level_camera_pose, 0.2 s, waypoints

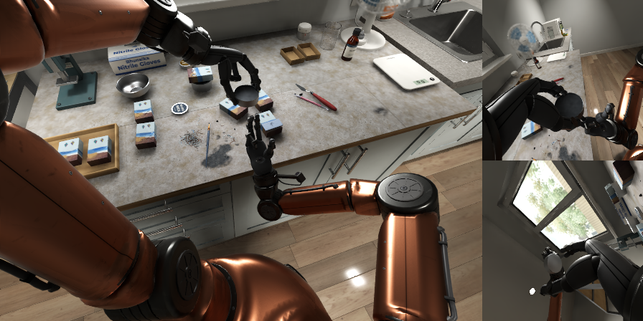R 50 389 358, 0 -100 0, -44 0 90, 71, tips 12 -2 105, 20 81 105, 5 81 106, -9 34 55. L 8 311 394, 39 84 -37, -69 0 -72, 48, tips 13 -10 105, 20 -71 106, 5 -70 105, -9 -35 47. Camera 568, 0 82 57, 100 0 0
R513597339500400500456500590071t500500500i500500500m500500500r500500500 L502578348539584463431500428048t500500500i500500500m500500500r500500500

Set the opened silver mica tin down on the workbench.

R521600338500400500462500593071r500501500 L494580359542584466436500423033t502489499i499506500m500506499r500499499
